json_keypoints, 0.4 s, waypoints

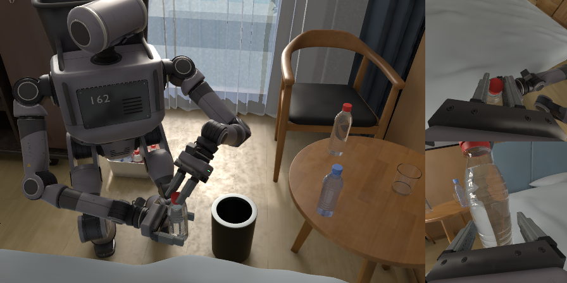R 530 115 666, 58 81 -3, 81 -58 0, 88. L 519 94 797, 39 -68 -62, -87 -50 0, 30. Camera 1227 -74 1533, -75 29 -60, 35 94 2
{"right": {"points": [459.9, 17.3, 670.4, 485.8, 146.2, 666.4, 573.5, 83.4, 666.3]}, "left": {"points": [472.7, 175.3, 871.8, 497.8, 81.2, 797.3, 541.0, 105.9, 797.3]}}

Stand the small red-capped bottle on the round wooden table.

{"right": {"points": [452.2, 6.4, 670.0, 478.2, 135.3, 665.8, 565.9, 72.5, 665.8]}, "left": {"points": [472.2, 175.3, 873.2, 500.6, 83.0, 799.0, 537.6, 104.0, 799.1]}}
